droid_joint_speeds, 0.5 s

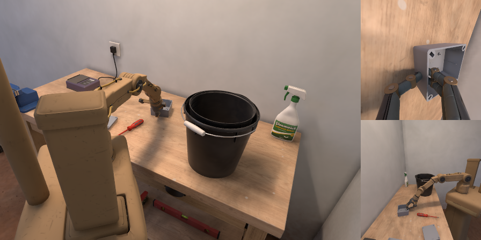R joints 37 82 48 16 20 -35, 507 -306 34, 52 -26 -82, 73 -36 58, 0, tips 0 -4 118, 10 8 120, -10 7 120. Torso joints 568. Camera -542 -59 703, 79 -28 -55, -29 -95 6

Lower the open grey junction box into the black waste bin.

[0.02, -0.47, 0.57, 0.20, -0.09, -0.18, 1.00, 0.000, 0.000, 0.000, 0.000, 0.000, 0.000, 0.000, 0.000, 0.000, 0.000]
